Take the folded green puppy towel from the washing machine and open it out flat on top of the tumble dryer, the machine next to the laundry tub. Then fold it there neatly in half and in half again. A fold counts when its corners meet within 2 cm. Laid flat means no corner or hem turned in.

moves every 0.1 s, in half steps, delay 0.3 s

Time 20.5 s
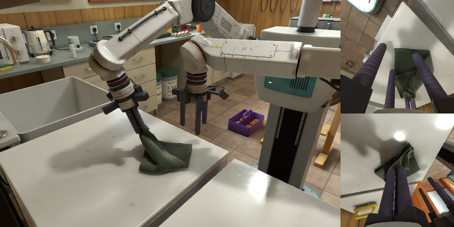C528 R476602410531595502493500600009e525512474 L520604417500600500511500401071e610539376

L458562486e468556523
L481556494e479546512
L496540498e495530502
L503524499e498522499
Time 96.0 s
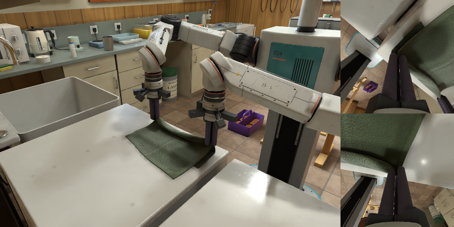C528 R484616455500600500404500472009e501539552 L533616409500600500404499472009e620573366

L503496499
hold
hold
hold
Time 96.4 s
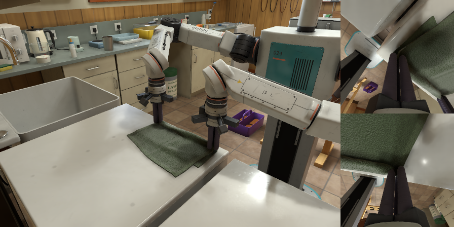C528 R487621458500600500404500472009e501541554 L536621411500600500404500472009e621577366

L500498500
L498498499
hold
hold
hold
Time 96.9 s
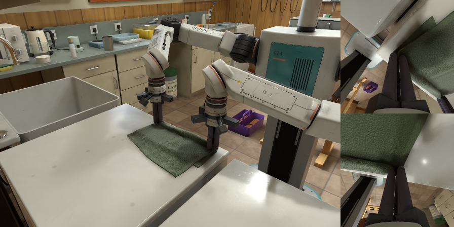C528 R486621458500600500404500472009e501541554 L535621411500600500404500472009e620577366

R502498501500500500537 L504498502500500500537
hold
hold
R504498500 L503498499
hold
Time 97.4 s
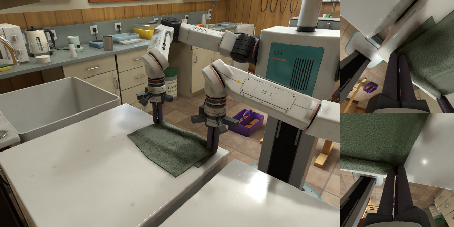C528 R486621458500600500404500472020e501541554 L535621411500600500404500472009e620577366

hold
R501492498500500500503 L501492498500500500503
R499484497 L499484497
R493464490500498500511 L490466493500504500508
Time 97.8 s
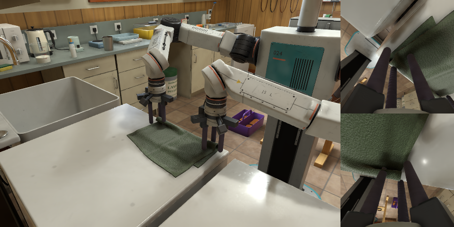C528 R487621458500600500404500472046e501541554 L535621411500600500404500472046e620577366

R483438479500492500500 L475440482500512500500e475466513
R476434470499484502500 L464436473500520500500e473470516
R477460468502478501500 L458462468500528500500e470494524
R476486470502474501500 L456486467500536500500
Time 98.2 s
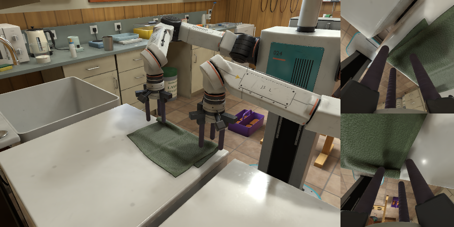C528 R484613455501600499405500470058e501538552 L532613409500600500403500476057e618571367

R476498470500474500500 L458498468500538500500
R478498470498472499500 L459498470499538502500
R478496470499472502500 L459498470499538502500e469504530
R478496470499474502500 L459498470499538502500e468500532
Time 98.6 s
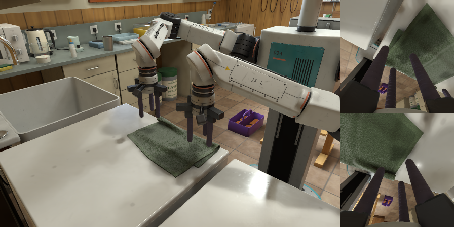C528 R479608449500600500411501455058e500535546 L523608402501600500400501498057e613570371

R478498470499474502500 L458498468498538504500e467502534
R478498470499472502500 L458500468499536502500e469490534
R478498470500472500500 L457498470499536502500
R482496477500478500500 L464496473498532504500
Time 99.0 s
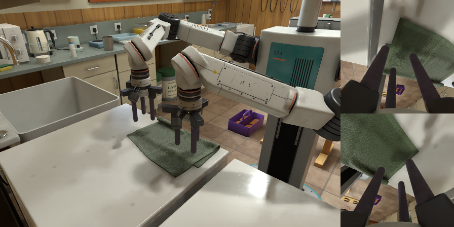C528 R472608441501600500424500435058e498535536 L511608394501600500405501531057e605571379

R490496484499486502500 L481500485499520502500
R497496492 L494498493499510502500
R501496498499498502500 L501496498
hold
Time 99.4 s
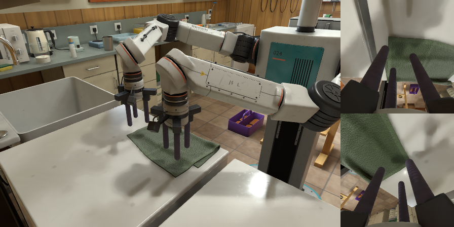C528 R468608436501600500436501423058e497536531 L504608389501600501414500550057e599568384

R504498502
hold
R501508498 L504510502
R500530496e493522486 L503532503
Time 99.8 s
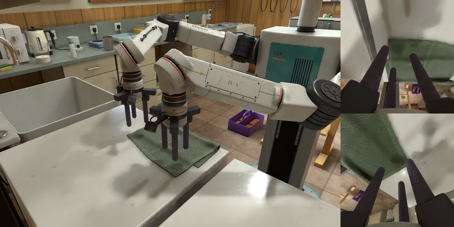C528 R468608436500600500437500422058e497536530 L503608389500600501415500553057e599568386

R501550494 L503548503
R500556496 L503552503e501536507
R501546498 L504546502e500534509
R502532501 L504532502
